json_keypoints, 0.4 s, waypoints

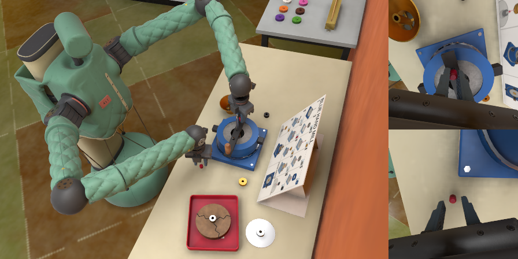R 713 -160 39, 0 0 -100, 96 27 0, 34. L 827 52 147, 0 1 -100, 87 -49 0, 15. Base. Camera 1124 -789 1288, -33 50 -80, 91 40 -12
{"right": {"points": [712.8, -160.5, 159.4, 687.0, -167.1, 39.3, 738.9, -152.7, 39.4]}, "left": {"points": [827.4, 51.3, 267.3, 842.6, 43.7, 147.2, 812.2, 60.9, 147.4]}, "base": [0.0, 0.0, 0.000]}

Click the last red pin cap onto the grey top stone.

{"right": {"points": [712.7, -160.1, 159.4, 686.7, -166.6, 39.4, 738.7, -152.8, 39.5]}, "left": {"points": [825.4, 52.6, 261.0, 835.0, 47.7, 141.1, 817.6, 57.5, 140.9]}, "base": [-0.1, 0.1, 0.000]}
